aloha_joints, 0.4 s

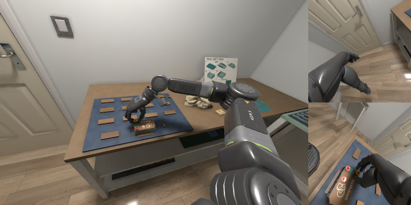R joints 114 68 -103 110 114 -56 -32, 462 -229 75, 0 0 -100, 37 93 0, 20, tips 15 29 124, 24 65 125, 6 65 125, -10 40 66, -21 39 60. L joints 133 85 -78 105 92 -99 20, 405 449 290, 0 0 -100, -100 0 0, 96, tips 15 12 123, 21 -106 124, 4 -106 125, -13 -107 122, -28 -104 102. Torso joints 176. Base. Head -38 30. Camera 152 -55 469, 59 -53 -61, -60 -79 11
[2.328, 1.486, -1.355, 1.833, 1.606, -1.719, 0.351, 1.00, 0.015, 0.012, 0.123, 0.021, -0.106, 0.124, 0.004, -0.106, 0.125, -0.013, -0.107, 0.122, -0.028, -0.104, 0.102, 1.990, 1.180, -1.790, 1.923, 1.989, -0.984, -0.565, 0.21, 0.015, 0.029, 0.124, 0.024, 0.065, 0.125, 0.006, 0.065, 0.125, -0.010, 0.040, 0.066, -0.021, 0.039, 0.060, 0.176, 0.000, 0.000, 0.000, -0.658, 0.527]

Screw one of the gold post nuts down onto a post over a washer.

[2.324, 1.487, -1.358, 1.835, 1.606, -1.716, 0.351, 1.00, 0.015, 0.012, 0.123, 0.021, -0.106, 0.124, 0.004, -0.106, 0.125, -0.013, -0.107, 0.122, -0.028, -0.104, 0.102, 1.833, 0.915, -1.630, 1.545, 2.269, -1.542, -1.516, 0.21, 0.015, 0.030, 0.124, 0.024, 0.065, 0.125, 0.006, 0.064, 0.125, -0.010, 0.040, 0.066, -0.021, 0.039, 0.060, 0.177, 0.000, 0.000, 0.000, -0.657, 0.528]
